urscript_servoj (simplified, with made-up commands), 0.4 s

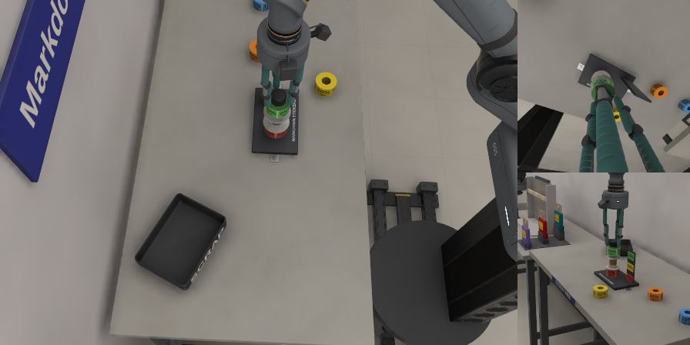R joints 41 -25 42 101 -11 43 -97, 551 -210 981, 0 0 -100, 94 -34 0, 44. Torso joints 874. Camera 580 433 1902, 1 -44 -90, -100 -5 2
servoj([0.7110, -0.4298, 0.7329, 1.7637, -0.1929, 0.7462, -1.6971])
rq_move(168)
set_torso([0.874])

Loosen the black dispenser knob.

servoj([0.6113, -0.2913, 0.7209, 1.7955, -0.1862, 0.7242, -0.8290])
